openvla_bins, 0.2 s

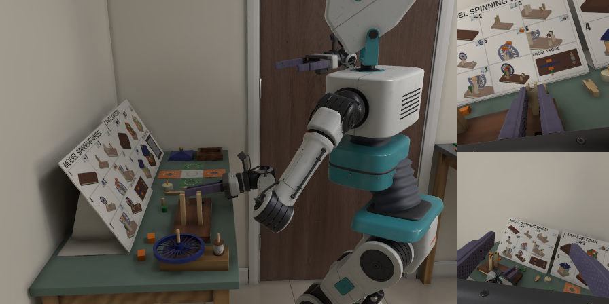R 212 -301 1446, -89 22 -39, -44 -25 86, 128. L -131 129 1339, -98 18 2, -2 -19 98, 17. Base. Camera 1354, -2 -95 -31

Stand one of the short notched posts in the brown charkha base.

128 128 128 128 128 128 255 128 129 129 132 126 133 0 128 128 128
